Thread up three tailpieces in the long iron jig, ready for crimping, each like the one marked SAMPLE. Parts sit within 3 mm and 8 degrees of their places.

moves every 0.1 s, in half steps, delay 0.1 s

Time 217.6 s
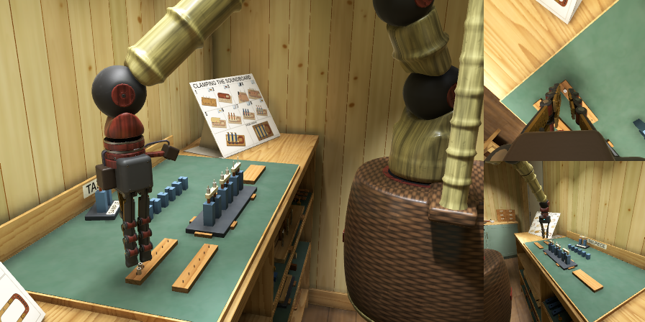C517 R452595417501600501438500578016e532463450

hold
hold
hold
hold
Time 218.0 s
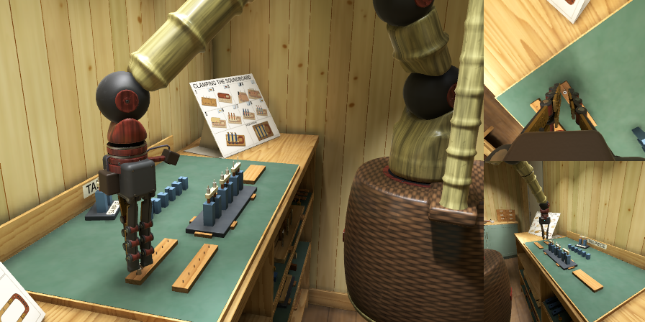C517 R453596418500600500433500574016e532464450

hold
hold
hold
hold
R502504499
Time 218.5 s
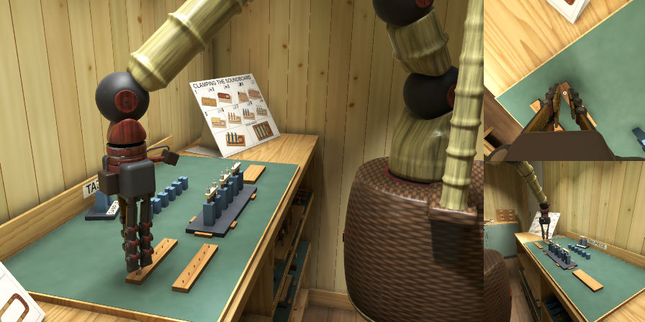C517 R452596418500600500433500575016e532464450

R500512500
R503516501502500499500
R503514501
hold
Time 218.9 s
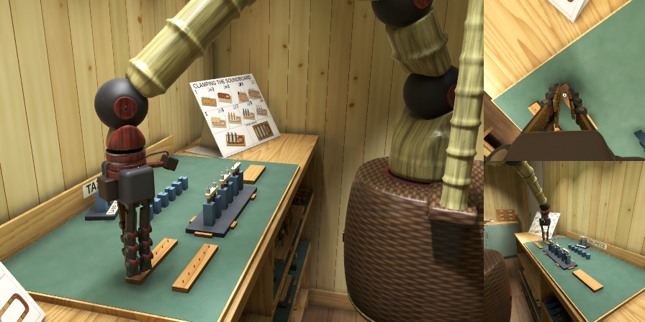C517 R452599418500600500433500575016e531466450

hold
hold
R503496503500502500484
R503498501
